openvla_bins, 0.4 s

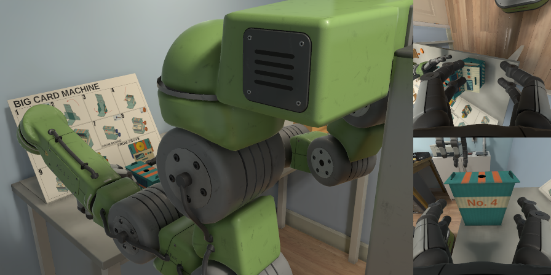R -119 116 1158, -66 56 -49, -70 -24 67, 126, tips 18 -72 146, 18 72 146, -18 72 146, -18 -73 146. L -201 146 958, 42 64 65, -60 73 -33, 64, tips 19 40 147, 18 -40 146, -18 -40 147, -18 40 147. Base. Camera 1426, -3 -93 -37

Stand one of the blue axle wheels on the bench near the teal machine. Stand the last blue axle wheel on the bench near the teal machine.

131 119 127 145 124 130 245 128 134 128 128 123 128 128 123 128 128 133 128 128 123 127 128 128 129 111 128 123 128 128 133 127 128 133 128 128 123 128 128 128 128
